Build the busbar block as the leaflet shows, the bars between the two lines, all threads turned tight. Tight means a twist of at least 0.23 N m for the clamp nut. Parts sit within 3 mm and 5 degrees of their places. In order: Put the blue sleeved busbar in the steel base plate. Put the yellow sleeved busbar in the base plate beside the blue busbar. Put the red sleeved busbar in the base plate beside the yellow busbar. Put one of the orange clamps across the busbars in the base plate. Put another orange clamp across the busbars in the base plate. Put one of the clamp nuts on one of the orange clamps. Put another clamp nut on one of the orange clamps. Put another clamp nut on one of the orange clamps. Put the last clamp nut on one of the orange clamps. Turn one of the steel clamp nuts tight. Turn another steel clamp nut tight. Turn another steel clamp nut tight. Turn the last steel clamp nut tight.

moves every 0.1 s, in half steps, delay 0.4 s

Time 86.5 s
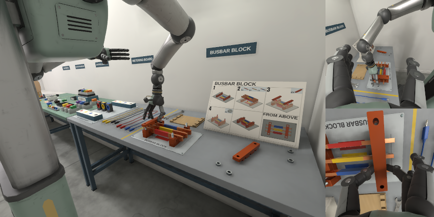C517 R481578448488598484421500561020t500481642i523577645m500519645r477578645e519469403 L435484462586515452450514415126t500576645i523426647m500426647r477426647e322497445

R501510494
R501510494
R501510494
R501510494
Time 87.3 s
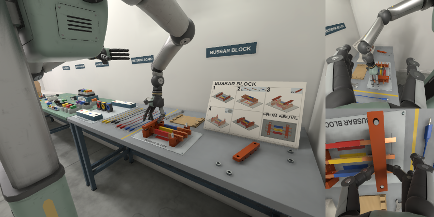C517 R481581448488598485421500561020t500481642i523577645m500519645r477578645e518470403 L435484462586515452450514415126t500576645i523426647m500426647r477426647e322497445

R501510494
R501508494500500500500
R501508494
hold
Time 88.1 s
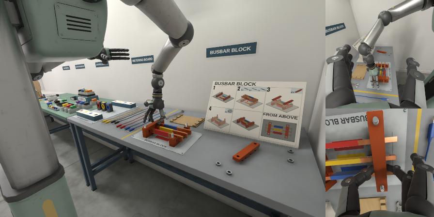C517 R481584448488598485421500561020t500481642i523577645m500519645r477578645e517472403 L435484462586515452450514415126t500576645i523426647m500426647r477426647e322497445

Rm500499500
Rm500499500
R499496494t500500499m500499500
R501492496t500499500m500500499
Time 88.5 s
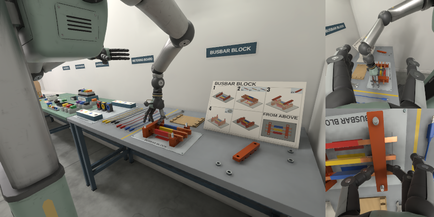C517 R481583448488598486421500561023t500480643i523577645m500521646r477578645e518472402 L436484462586515452450514415126t500576645i523426647m500426647r477426647e322497445

R503484495500502500500m500500499
R516458488500514500500
R531434476500530500500
R553434464500546500500i500503499r500503499e577468444
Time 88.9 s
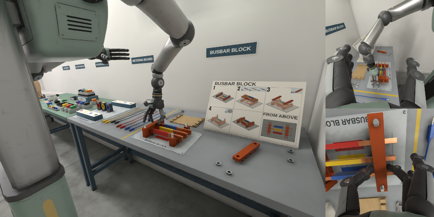C517 R481583447488598485421500561026t500478643i523577645m500522646r477578645e518472402 L435484462586515452450514415126t500576645i523426647m500426647r477426647e322497445

R565448455500558502500t500498501i500513493m500501500r500514493e581478429
R569460452500564502500t500497502i500517490m500502501r500517490
R566470451500564502500t500496502i500517489r500516489
R566476451499564502500i500513491m500502501r500509493
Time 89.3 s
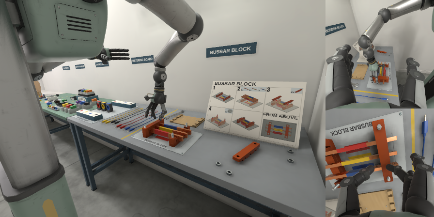C517 R487572443486598488436500577026t500478643i523578645m500522645r477578645e530466395 L435484462586514452450514415126t500576645i523426647m500426647r477426647e322496445

R568480450499566504500i500510493
R566484451501566504500t500498500
R568488450501564504500i500503497r500505496e538496400
R568490450503564505500t500499500i500501499e531492400
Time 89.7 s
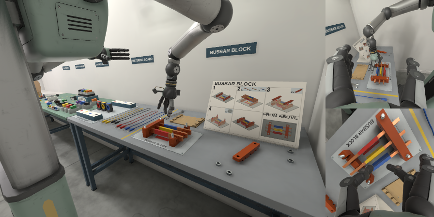C517 R502564433481598497480499598031t500475644i523596635m500524646r477593637e546465375 L436484462586514452450514415126t500576645i523426647m500426647r477426647e322497445

R568492450503564505500i500503498
R566494451503564505500i500503498r500504496
R566494451505566505500r500504496
R566498451507566504500i500501499
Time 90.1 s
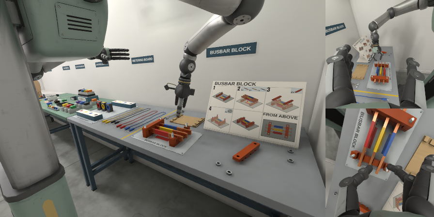C517 R517562423479597508529498596033t500474645i523600632m500525646r477598634e555464353 L436484462586515452450514415126t500576645i523426647m500426647r477426647e321496445

R566498451509564504500r500503498
R566500451509562504500
R566502451509564504500i500502498r500504496
R564504451511564502500e488480425
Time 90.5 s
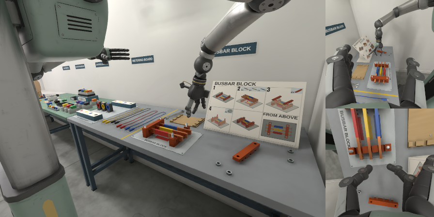C517 R534561412484596523575497566033t500474645i523601631m500525646r477599633e557464330 L436484462586515452450514415126t500576645i523426647m500426647r477426647e322496445

R564506451512564499500r500502498
R563508454514564497500
R557510455514560497500
R541508467510544498500
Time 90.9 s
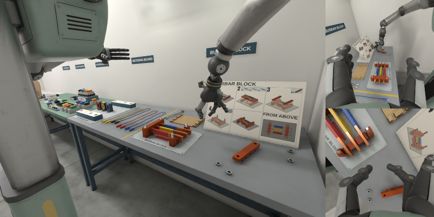C517 R549561402496594535597495522033t500474645i523601631m500525646r477602629e555461312 L436484462586515452450514415126t500576645i523426647m500426647r477426647e322496445

R522504482506524499500
R513504493503514497500e493512487
R512504491503514497500e488522484
R511504487501514498500e485528481
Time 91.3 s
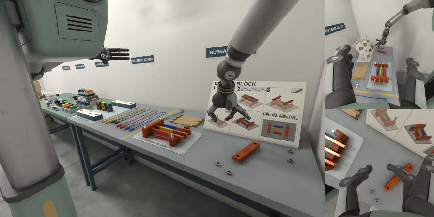C517 R559563394512591540599494486033t500474645i523601631m500525646r477603629e552458300 L436484462586515452450514415126t500576645i523426647m500426647r477426647e322496446

R511502487501514498500e484528477
R511504487504514499500e483528480
R514502490504514499500e481532482
R514502488503514497500e479534480
